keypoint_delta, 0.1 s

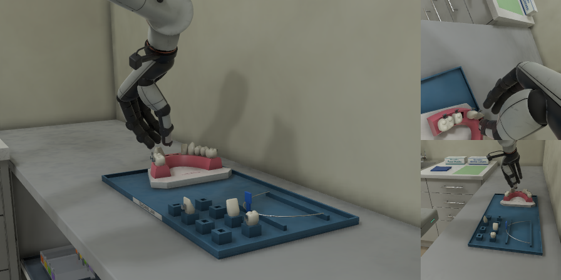R -119 212 1156, 30 94 19, -79 12 61, 22, tips 21 45 176, 30 88 178, 6 88 178, -17 89 172, -39 91 155. Base. Camera 1159, 0 19 98, 100 2 0

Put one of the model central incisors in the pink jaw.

R502478494503499497497500503t500500500i500500500m500500500r500500500l500499500 B500500500
